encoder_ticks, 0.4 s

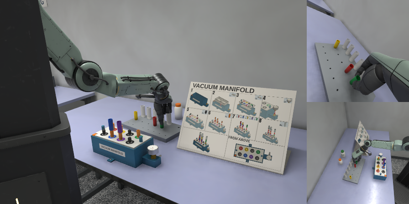R joints 72 28 52 32 -51 -53, 378 -585 63, 6 -4 -100, 84 -54 7, 3, tips 19 40 148, 22 71 150, 8 52 81, -13 49 72. Torso joints 806. Base. Camera -722 -107 545, 88 -35 -31, -39 -92 -6
2867,2366,2641,2413,1469,1444,3,19,40,148,22,71,150,8,52,81,-13,49,72,806,0,0,2048

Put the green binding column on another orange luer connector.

2868,2352,2704,2395,1427,1474,0,21,57,143,24,55,144,8,53,77,-13,50,69,806,0,0,2048
